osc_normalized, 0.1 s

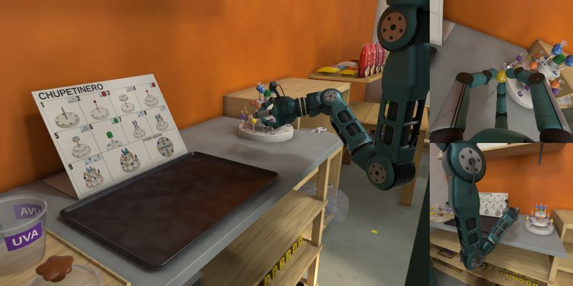R 507 56 950, 94 8 -34, 6 -100 -7, 18, tips 0 -18 152, 15 9 152, -15 8 152. Base. Camera -341 796 1237, 79 -51 -33, -55 -84 -1

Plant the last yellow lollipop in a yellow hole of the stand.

[0.034, -0.143, 0.012, -0.012, -0.087, -0.056, 0.95, 0.000, 0.000, 0.000, 0.000, 0.000, 0.000, 0.000, 0.000, 0.000, 0.000, 0.000, 0.000]
